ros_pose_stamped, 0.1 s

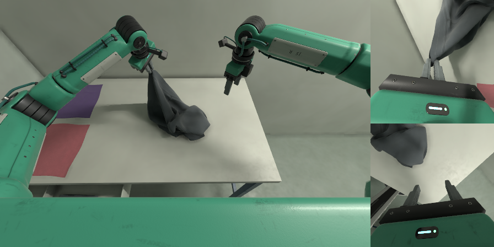R 613 -191 1062, 1 0 -100, 76 -65 0, 67. L 711 155 1079, 44 -3 -90, -77 49 -40, 10. Base. Head 0 54. Camera 130 0 1484, 58 0 -82, 0 -100 0
right_pose: {position: {x: 0.6134, y: -0.1912, z: 1.0623}, orientation: {x: -0.909, y: -0.416, z: -0.004, w: 0.000}}
right_gripper: {position: 0.0672}
left_pose: {position: {x: 0.7113, y: 0.1550, z: 1.0787}, orientation: {x: -0.486, y: 0.843, z: -0.128, w: 0.190}}
left_gripper: {position: 0.0096}
base: {forward: 0.0000, left: 0.0000, turn_left: 0.000}
head: {pan: 0.000, tilt: 0.948}

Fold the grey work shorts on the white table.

right_pose: {position: {x: 0.6133, y: -0.1912, z: 1.0623}, orientation: {x: -0.909, y: -0.416, z: -0.004, w: 0.000}}
left_pose: {position: {x: 0.7015, y: 0.1576, z: 1.1217}, orientation: {x: -0.515, y: 0.811, z: -0.159, w: 0.226}}
left_gripper: {position: 0.0000}
head: {pan: 0.002, tilt: 0.949}
